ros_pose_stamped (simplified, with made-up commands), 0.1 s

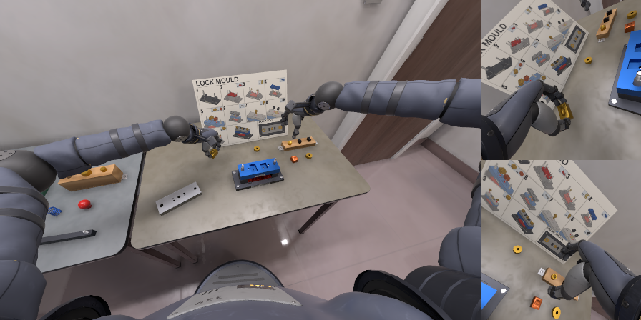R 620 -240 143, 0 0 -100, 98 21 0, 67, tips 15 6 124, 24 88 125, 7 88 125, -10 40 66, -21 39 60. L 578 74 80, 1 -4 -100, -86 51 -3, 31, tips 15 -23 124, 24 -68 125, 6 -69 125, -10 -40 59, -21 -40 54. Camera 126 -5 565, 63 -5 -77, -7 -100 0
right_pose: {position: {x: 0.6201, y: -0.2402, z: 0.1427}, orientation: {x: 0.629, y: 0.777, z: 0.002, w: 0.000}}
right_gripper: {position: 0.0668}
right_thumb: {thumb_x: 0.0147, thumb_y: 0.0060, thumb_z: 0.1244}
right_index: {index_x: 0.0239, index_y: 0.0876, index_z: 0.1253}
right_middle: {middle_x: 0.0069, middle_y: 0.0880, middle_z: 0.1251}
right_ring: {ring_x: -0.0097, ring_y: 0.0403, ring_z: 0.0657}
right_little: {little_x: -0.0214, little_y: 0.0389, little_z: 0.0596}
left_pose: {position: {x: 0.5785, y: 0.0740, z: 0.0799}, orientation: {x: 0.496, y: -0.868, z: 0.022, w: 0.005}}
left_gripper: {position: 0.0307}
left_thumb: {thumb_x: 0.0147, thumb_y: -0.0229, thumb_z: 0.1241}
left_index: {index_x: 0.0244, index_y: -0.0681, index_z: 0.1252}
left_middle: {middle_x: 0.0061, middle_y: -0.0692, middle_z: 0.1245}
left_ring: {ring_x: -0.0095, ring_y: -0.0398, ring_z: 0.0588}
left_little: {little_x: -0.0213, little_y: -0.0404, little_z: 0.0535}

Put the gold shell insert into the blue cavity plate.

right_pose: {position: {x: 0.6202, y: -0.2403, z: 0.1428}, orientation: {x: 0.629, y: 0.778, z: 0.002, w: 0.000}}
right_gripper: {position: 0.0666}
right_thumb: {thumb_x: 0.0146, thumb_y: 0.0062, thumb_z: 0.1244}
right_middle: {middle_x: 0.0069, middle_y: 0.0878, middle_z: 0.1251}
right_ring: {ring_x: -0.0098, ring_y: 0.0403, ring_z: 0.0658}
right_little: {little_x: -0.0208, little_y: 0.0394, little_z: 0.0597}
left_pose: {position: {x: 0.5607, y: 0.0438, z: 0.1007}, orientation: {x: 0.563, y: -0.826, z: 0.035, w: 0.007}}
left_gripper: {position: 0.0160}
left_thumb: {thumb_x: 0.0171, thumb_y: -0.0441, thumb_z: 0.1184}
left_index: {index_x: 0.0229, index_y: -0.0563, index_z: 0.1222}
left_middle: {middle_x: 0.0063, middle_y: -0.0610, middle_z: 0.1213}
left_ring: {ring_x: -0.0096, ring_y: -0.0408, ring_z: 0.0576}
left_little: {little_x: -0.0208, little_y: -0.0402, little_z: 0.0521}
